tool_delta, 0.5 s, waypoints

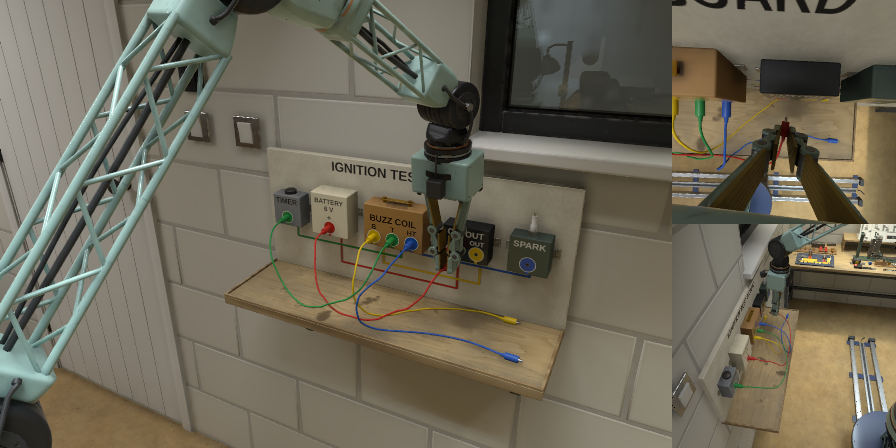R 216 532 1034, 5 100 8, 81 0 -58, 13. Camera 706, -1 39 92, 100 3 0

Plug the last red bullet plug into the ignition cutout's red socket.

R521489492500500489487
